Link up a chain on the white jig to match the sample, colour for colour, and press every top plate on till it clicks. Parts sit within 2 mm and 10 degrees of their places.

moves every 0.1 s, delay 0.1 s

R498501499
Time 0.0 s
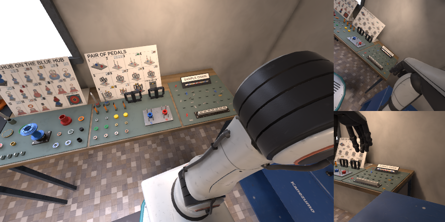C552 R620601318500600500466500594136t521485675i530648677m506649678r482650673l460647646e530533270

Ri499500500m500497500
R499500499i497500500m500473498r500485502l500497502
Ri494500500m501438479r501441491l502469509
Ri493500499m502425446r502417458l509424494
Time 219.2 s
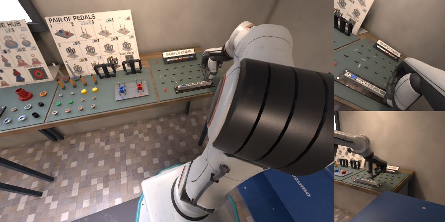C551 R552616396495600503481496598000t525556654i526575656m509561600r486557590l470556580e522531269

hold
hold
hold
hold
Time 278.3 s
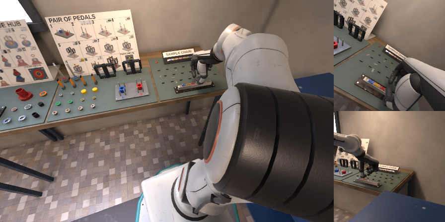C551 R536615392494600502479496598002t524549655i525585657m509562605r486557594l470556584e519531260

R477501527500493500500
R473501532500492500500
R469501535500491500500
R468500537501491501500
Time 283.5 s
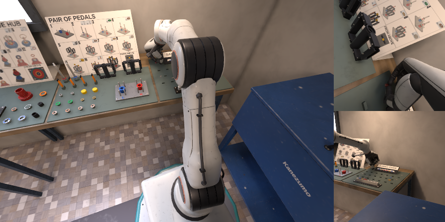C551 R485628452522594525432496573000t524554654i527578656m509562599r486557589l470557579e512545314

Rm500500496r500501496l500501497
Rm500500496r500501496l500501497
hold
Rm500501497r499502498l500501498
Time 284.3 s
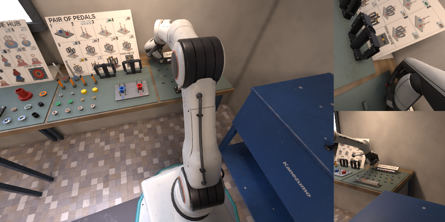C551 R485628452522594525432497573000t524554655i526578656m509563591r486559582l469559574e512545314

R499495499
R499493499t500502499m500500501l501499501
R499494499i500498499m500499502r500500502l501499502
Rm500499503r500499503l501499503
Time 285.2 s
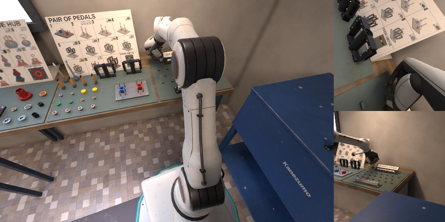C551 R485626452522595524432497573000t524554655i526578656m509562596r486559586l470557576e512545314

hold
Rl501499500
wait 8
R500500498
hold
hold
hold
R501496492500501500500
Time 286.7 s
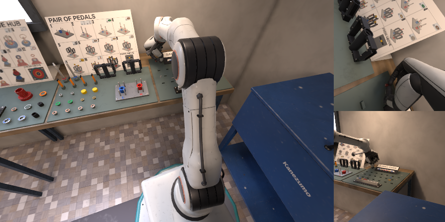C551 R485625452522595524432497573000t524554655i526578656m509562596r486559586l470556577e512544313

R503493485500502500500
R506493476501506500500
R508498469500509500500
R509500464500510499500
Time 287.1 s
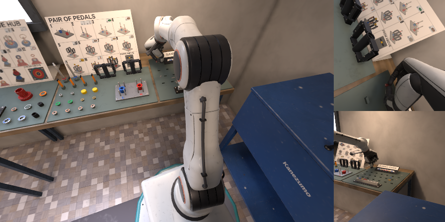C551 R487623444522594524436496577000t524554655i526578656m509562596r486559586l470556577e514539304

R510501463499511499500
R510501462499511499500
R510501463499511499500
R510501462499512499500
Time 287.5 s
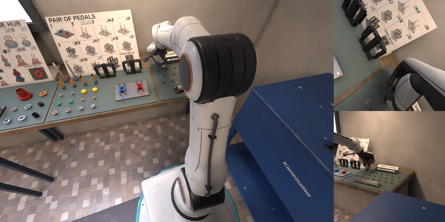C551 R492623429526594520449495586000t524554655i526578656m509562596r486559586l470556577e516534289

R510501462499512499500
R510501463499511499500
R509501463499511499500
R509501463498511498500
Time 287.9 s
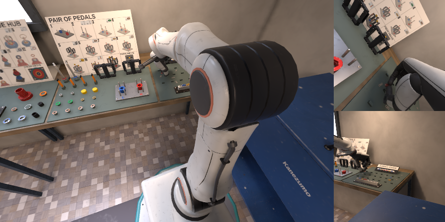C551 R497623413528595516464495593000t524554655i526578656m509562596r486559586l470556577e519531275

R510501463498511498500
R509502464499511499500
R509503465499511499500
R507505471498508499500
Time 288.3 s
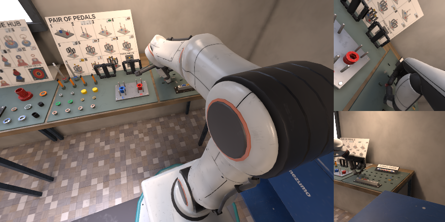C551 R502623397530595512480495598000t524554655i526578656m509562596r486559586l470556577e523531262

R505508478498505499500
R502510488
R499510496
R498508499
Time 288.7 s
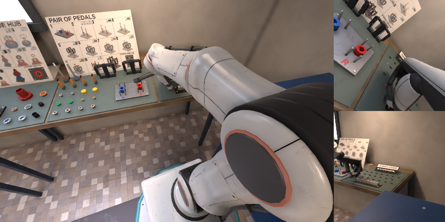C551 R504626390532594509485496599000t524554655i526578656m509562596r486559586l470556577e525532259

R499506499
R499504499
hold
hold
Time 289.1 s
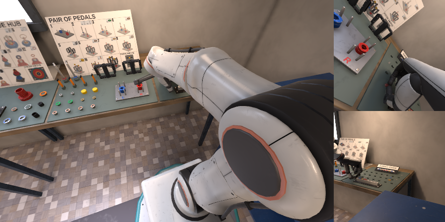C551 R504627390532594508486497599000t524554655i526578656m509562596r486559586l470556577e524531260

hold
hold
R498502499
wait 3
Rt500501500i500499500
Rt501500500i500499500
Rt500499500i500501500
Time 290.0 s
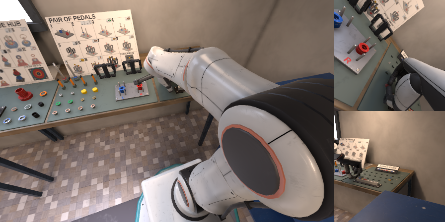C551 R504628390532594508486497599000t524554655i526578657m509562596r486559586l470556577e524531260

Rt500498500i500502500
Rt500496500i500504500m500500501r500500501l500500501
Rt500496500i499506500m500500503r500500503l500500504
Rt500497500m500498505r500498504l500499505
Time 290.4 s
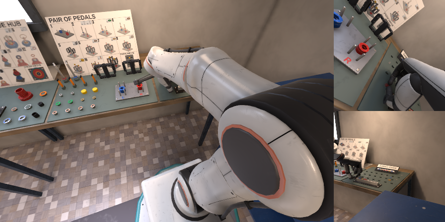C551 R504628390532594508486497599000t524551655i526581657m509562597r486558586l470556577e524531260

Rm500498505r500498504l500499505
Rm500499504r500499504
Rm499501503l500500502
R499499499500500501500r500500502l500501502
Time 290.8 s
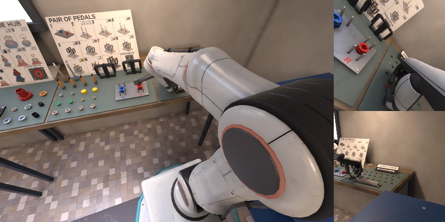C551 R504628390532594508486497599003t524548655i525585657m509560603r486557592l470555583e524531260

R499493499500500502500m500501502
R501490499499500506500m500501502
R503492499498500512500
R504494499497500516500
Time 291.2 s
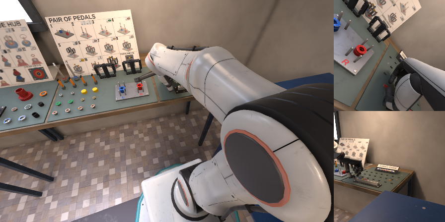C551 R504625389525596507486497599004t524548655i525585657m509561605r486557593l469556585e525532257

R505494498497499517500r500500501
R506495498498499516500
R506495499499500515500
R504497499499500511500
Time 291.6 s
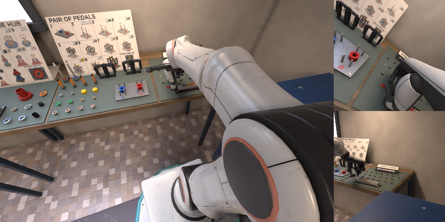C551 R506622389502600504485497599004t524548655i525585657m509562605r486557594l469556585e523532254

R501499499
hold
hold
R494504499
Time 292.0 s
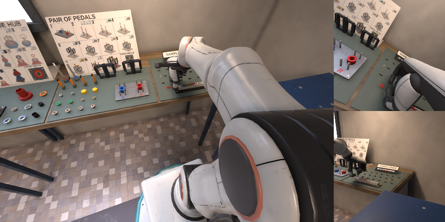C551 R507621389494600503485496599004t524548655i525585657m509562605r486557594l469556585e522532253

R489508500
R487512501
R488513500
R492513499
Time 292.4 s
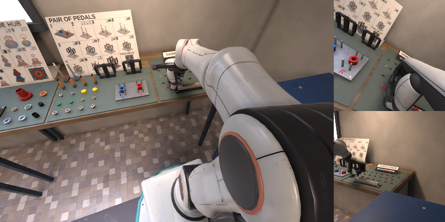C551 R503625389495600503486496599004t524548655i525585657m509562605r486557594l469556585e523532256

R495512499
R497510499
R497507499
hold
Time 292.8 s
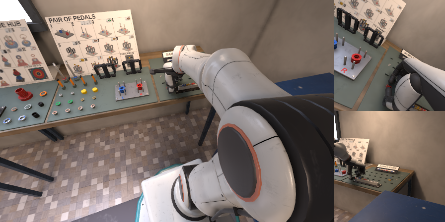C551 R502629389494600503486496599003t524549654i525585657m509562605r486557594l469556585e522532257

hold
R498502499t500502500i500497500
R498500499t500504500i500495500
hold
R497500499t500504500i500495500
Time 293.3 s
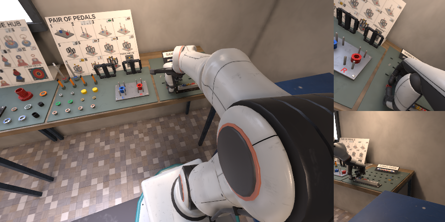C551 R502629390494600503486496599000t524552654i526582657m509562605r486557594l469556585e522532257

Ri501495500
R498500499t500503500i501495500
Rt500503500i501495500
Rt500499500i500499499
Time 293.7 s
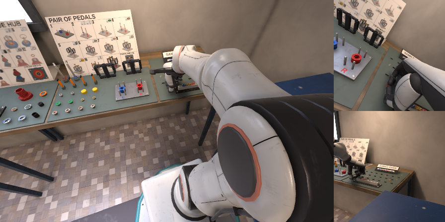C551 R502628390494600503486496599000t524554655i526578658m509562605r486557594l469556585e523532257

Rt500502499i500497498m500500498r499501498l501500498
Rt501503498m500499495r500500496l501501496
Rl501500498
Ri501497498l501500499
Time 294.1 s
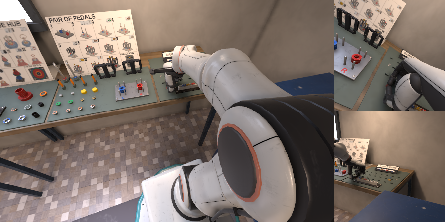C551 R502628390494600503486496599000t524554655i526577657m509561601r486557591l470556582e523532257

Rl501499499
Rt500503498
hold
Rl501500499
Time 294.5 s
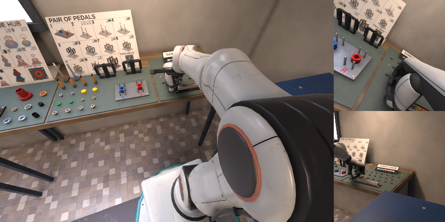C551 R502628390494600503486496599000t525554654i527577656m509561601r487556590l471556581e522532257

hold
hold
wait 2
R498499499
R498497499
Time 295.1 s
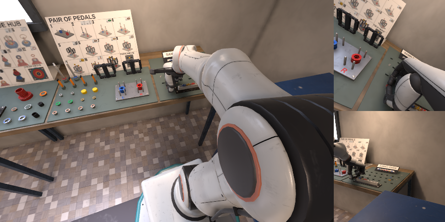C551 R502628389494600503486496599000t524554654i527577656m509561601r487556590l471556580e523532257

R498493499
R498491499
R498490499
R497490499
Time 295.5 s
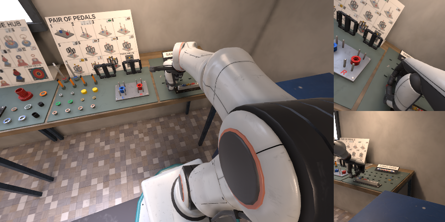C551 R502624389494600503486496599000t524554654i527577656m509561600r487556590l471556580e523532255

R497492499
R498494499
hold
hold
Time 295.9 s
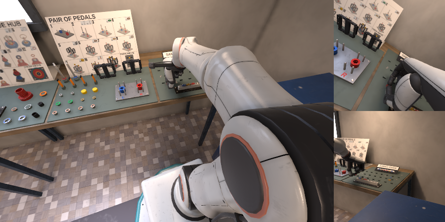C551 R502621389494600503486496599000t524554654i527577656m509561600r487556590l471556580e523532255

hold
R503493500
R509487500
R518487501500499500500
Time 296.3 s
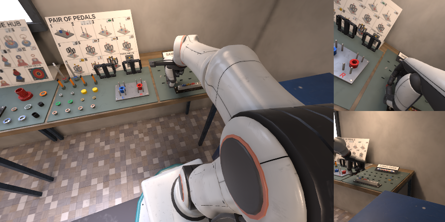C551 R504618390494600503486496599000t524554654i527577656m509561600r487556590l471556580e523532254

R528492502499498500500
R537495503
R542499504500498500500
R544501504
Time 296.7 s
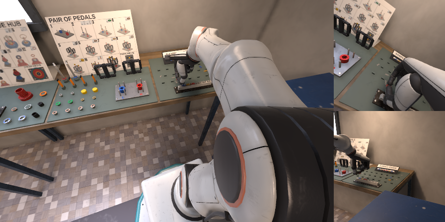C551 R520616391494600503483496598000t524554654i527577656m509561600r487556590l471556580e520532255

R543501504500498499500
R538501503
R532501502500499499500
R524501501
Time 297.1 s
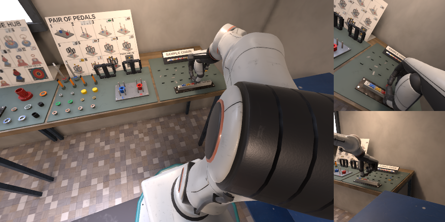C551 R537616392493600503480496598000t524554654i527577656m509561600r487556590l471556580e519531261

R516501501500499499500
R508500501
R501501500499500499500
hold
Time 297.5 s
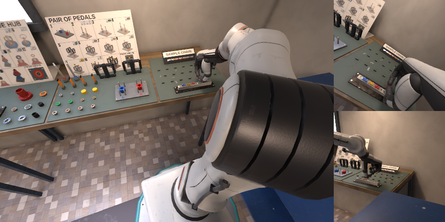C551 R542616393494600502479496598000t524554654i527577656m509561600r487556590l471556580e520531263

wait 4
R499500500
hold
hold
R498500499
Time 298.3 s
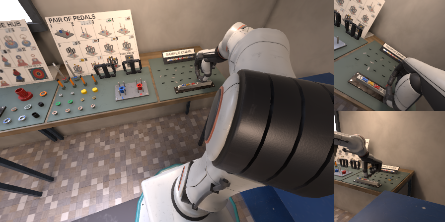C551 R542616393494600502480497598000t524554654i527577656m509561600r487556590l471556580e520531263

hold
R497502497
R495505494
R494508493500501500500
R495510494
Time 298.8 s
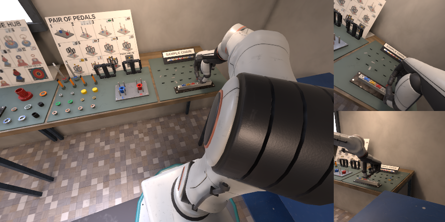C551 R540617391494600502480497598000t524554654i527577656m509561600r487556590l471556580e519531261

R497508496
R498506497
R498504499
hold
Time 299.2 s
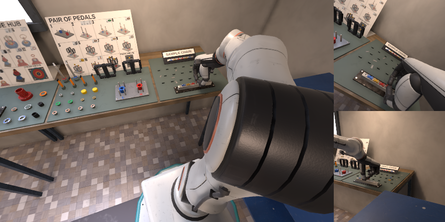C551 R540620390494600502480497598000t524554654i527577656m509561600r487556590l471556580e519531261

hold
hold
R499502499
R499503499
R499504499
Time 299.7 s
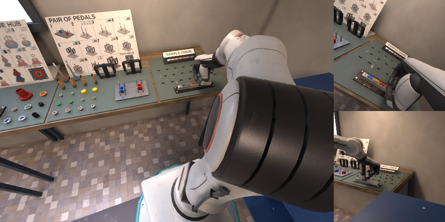C551 R540620390494600502480497598000t524554654i527577656m509561600r487556590l471556580e519531261

R498505499
R498504500
R498503500
R499502499
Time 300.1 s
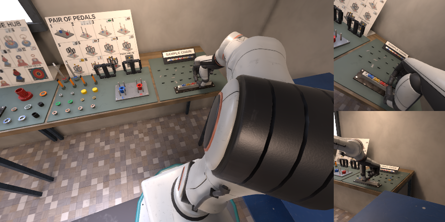C551 R540622390494600502480497598000t524554654i527577656m509561600r487556590l471556580e519531262

hold
hold
hold
Rt500502499i500499499
Rt500500501i500499500
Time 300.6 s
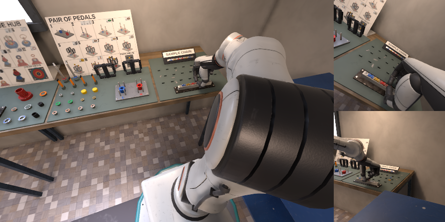C551 R540622390494600502480497598000t524554654i527577656m509561600r487556590l471556580e519531262

Rt500499500i500501500
Rt500498500i500502500
Rt500497500i500503500
Rt500496500i499504500
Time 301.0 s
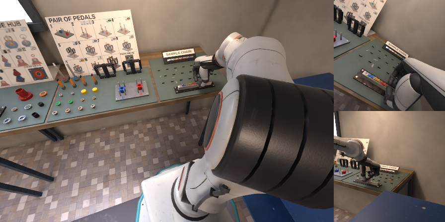C551 R540622390494600502480497598000t524552654i527578656m509561600r487556590l471556580e519531262

Rt500498500i499505500m500500502r500500502l500500502
Rm500500503
Rm500500503r499500503l500500503
Rm500501503r499501502l500500502
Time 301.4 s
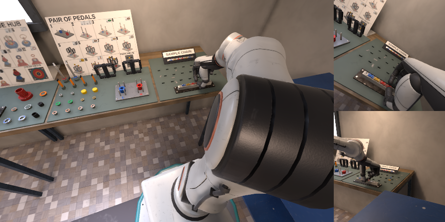C551 R540622390494600502480497598001t524550654i526583656m509561603r487556592l470556582e519531262

Rl500500502
hold
R499497500
R500491500
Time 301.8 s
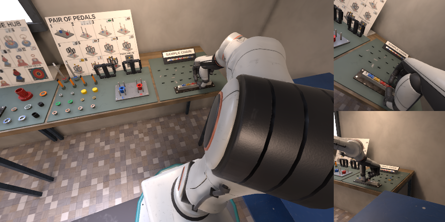C551 R540621390494600502480497598002t524550654i526584656m509562605r486557594l470556585e519531262

R503486502
R506486504
R506490504
R503496502
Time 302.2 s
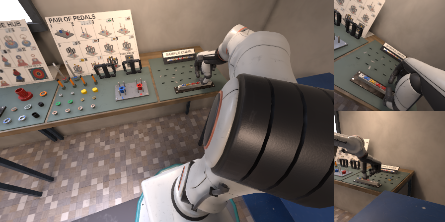C551 R543616392494600502480497598001t524550654i526584656m509562605r486557594l470556585e519531262

hold
hold
R501501507500506500500t500499500i499501500
R503501515500513500500
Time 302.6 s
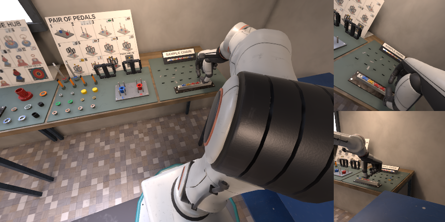C551 R543615393494600502484497599002t524550654i526584656m509562605r486557594l470556585e520531263

R503501518500516499500
R503500519501517499500
R504500519501518499500
R504500518500518499500
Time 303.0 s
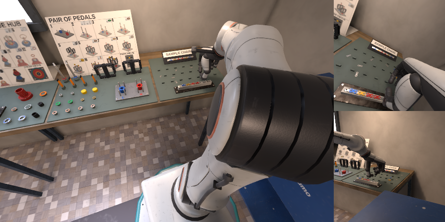C551 R546616401495600503509497600003t524549654i525585656m509562605r486557594l470556585e521531267

R503500518501518499500
R503501518501518499500
R503500518501517499500
R503500519500517499500
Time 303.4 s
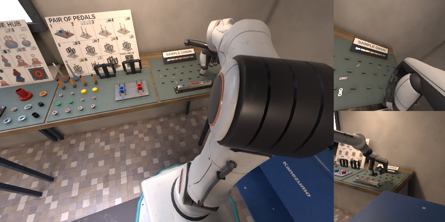C551 R548616409495600505535497594003t524549654i525585656m509562605r486557594l470556585e522531272

R503500519500518499500
R503501518501518499500
R503500518501518499500
R503500518500518499500
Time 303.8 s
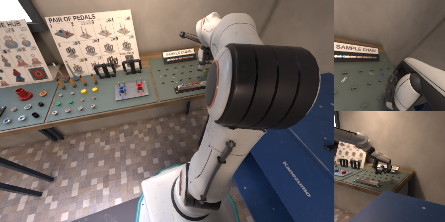C551 R550615418497600506558497581003t524549654i525585656m509562605r486557594l470556585e523532281

R503502519500518498500
R504504518500517498500
R503506517500517499500
R503509516500517499500
